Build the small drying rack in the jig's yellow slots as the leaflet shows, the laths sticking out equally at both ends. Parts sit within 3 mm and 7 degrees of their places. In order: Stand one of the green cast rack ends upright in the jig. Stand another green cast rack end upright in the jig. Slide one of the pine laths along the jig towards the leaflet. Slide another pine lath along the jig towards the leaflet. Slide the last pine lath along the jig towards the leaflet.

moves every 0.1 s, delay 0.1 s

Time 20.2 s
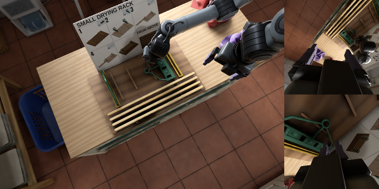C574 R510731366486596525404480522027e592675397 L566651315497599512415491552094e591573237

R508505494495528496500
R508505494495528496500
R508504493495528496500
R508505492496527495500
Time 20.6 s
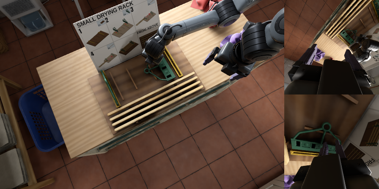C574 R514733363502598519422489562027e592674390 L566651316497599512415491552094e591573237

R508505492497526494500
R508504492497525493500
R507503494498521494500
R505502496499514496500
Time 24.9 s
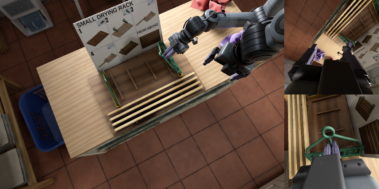C574 R531724366439574470455500590008e651694401 L566651315498599513415491552094e591573237

R510493506491500520500
R510494505490500520500
R510495505490500519500
R510497505491500519500
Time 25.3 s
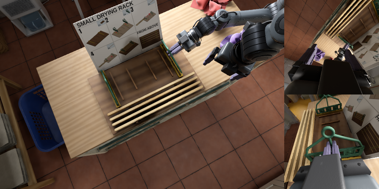C574 R536721368421547460455500589008e667691405 L566651315498599512415491552094e591573237

R509500504492500517500
R507502504493500514500
R504502503495500510500
R503502501497500506500
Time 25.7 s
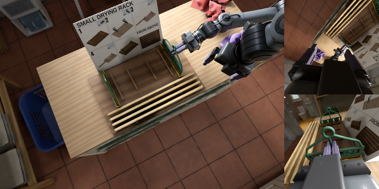C574 R539723370413525457455500589008e673690406 L566651315498599512415491552094e591573237

hold
R500499500
hold
hold
R499502500
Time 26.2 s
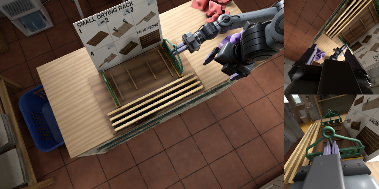C574 R539723370413523456455500589008e673690406 L566651315497599512415491552094e591573237

R499506500500501501500
R499509500
R500509500
R499509501
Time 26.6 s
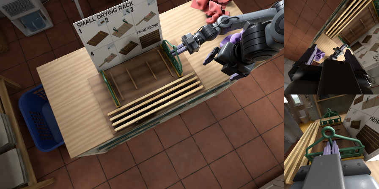C574 R539726370412522457456500590008e672690406 L566651315497599512415491552094e591573237

R500510501
R499506500
hold
hold
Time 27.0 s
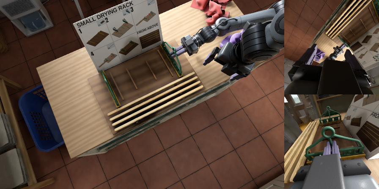C574 R539730370412522457456500590008e672690406 L566651315497599512415491552094e591573237

R500499500
hold
hold
hold
R500500500500500500520
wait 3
R500500500
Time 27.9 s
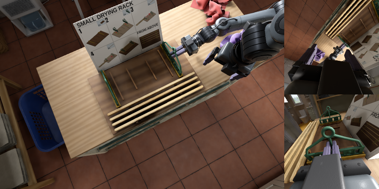C574 R539729370412522457456500590023e672690406 L566651315497599512415491552094e591573237

hold
R503499502
R511496506
R519491510
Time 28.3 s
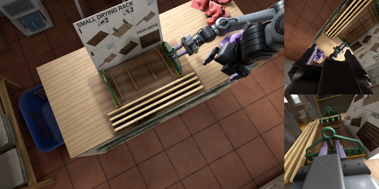C574 R540729370412522457456500590028e674689406 L566651315497599512415491552094e591573237

R523485511
R520477509
R512466506
R504458503
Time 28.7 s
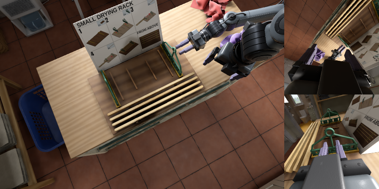C574 R549721375413523457456500590028e684685409 L566651315498599513415491552094e591573237

R501455501
R500456500
R500461500
R500468500
